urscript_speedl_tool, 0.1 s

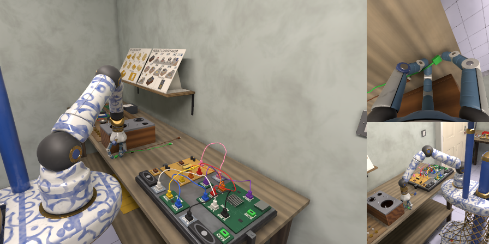R -350 573 1056, -2 100 0, -89 -1 45, 21, tips 0 -7 147, 34 21 147, -7 4 146. Base. Camera 588, 1 33 95, 100 -2 0

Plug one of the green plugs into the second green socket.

speedl(in_tool([0.000, -0.003, -0.020, -0.30, 0.56, 0.10]), a=5)
rq_move(221)
set_thumb([0.000, 0.000, 0.000])
set_index([0.012, -0.004, -0.001])
set_middle([0.000, 0.000, 0.000])
set_base([0.000, 0.000, 0.00])
